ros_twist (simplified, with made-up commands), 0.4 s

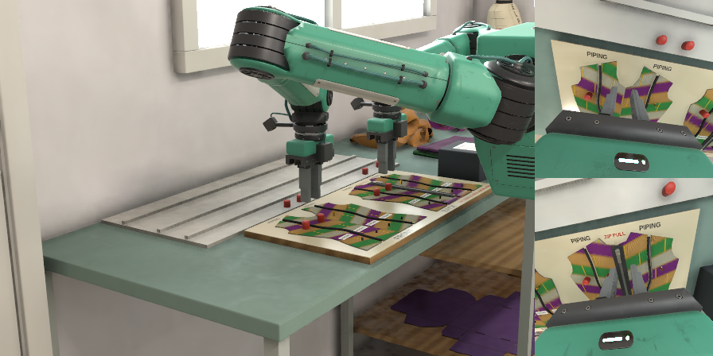R 453 -157 59, -1 0 -100, -9 -100 0, 25. L 492 143 63, 1 1 -100, -9 -100 -1, 25. Base. Camera -312 1580 532, 52 -82 -25, -85 -53 -2

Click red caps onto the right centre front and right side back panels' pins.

right_twist: {linear: {x: 0.111, y: -0.196, z: -0.001}, angular: {x: 0.00, y: 0.00, z: 0.00}}
right_gripper: {position: 0.025}
left_twist: {linear: {x: 0.162, y: -0.101, z: -0.017}, angular: {x: 0.00, y: 0.00, z: 0.00}}
left_gripper: {position: 0.025}
cmd_vel: {linear: {x: 0.000, y: 0.000}, angular: {z: 0.000}}
